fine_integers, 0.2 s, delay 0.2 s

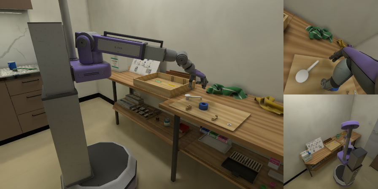R 608 -394 893, 3 -6 -100, 93 -36 5, 68, tips 15 6 122, 24 89 123, 6 89 123, -8 31 78, -18 32 71. Base. Camera -176 -1100 1254, 44 82 -37, 88 -48 -2
60808,-39382,89289,25402,17315,-227,6849,1503,583,12208,2364,8944,12281,633,8921,12305,-846,3105,7845,-1850,3208,7058,0,0,0

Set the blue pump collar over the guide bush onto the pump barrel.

57917,-47753,85675,27991,14194,8,6863,1501,573,12167,2411,8922,12298,630,8939,12306,-799,3122,7812,-1785,3248,7044,-6,-12,-4
